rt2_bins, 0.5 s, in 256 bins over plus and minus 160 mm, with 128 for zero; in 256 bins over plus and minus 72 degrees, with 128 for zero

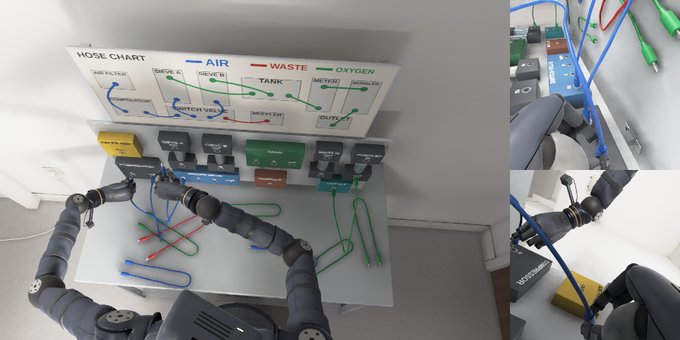R 558 237 334, 88 38 -27, -40 92 0, 1, tips 16 36 124, 15 59 126, 7 45 63, -10 43 56, -22 42 51. L 600 427 103, 79 -6 -61, 7 100 0, 2, tips 15 -33 124, 16 -55 126, 7 -45 62, -10 -43 56, -22 -42 51. Base. Camera 83 -102 1442, 42 4 -91, 8 -100 -1

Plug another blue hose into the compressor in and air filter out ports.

0 128 128 128 128 128 128 255 128 128 128 128 128 128 128 128 128 128 128 128 128 128 128 134 128 128 128 128 128 255 128 128 128 128 128 128 128 128 128 128 128 128 128 128 128 128 128 128
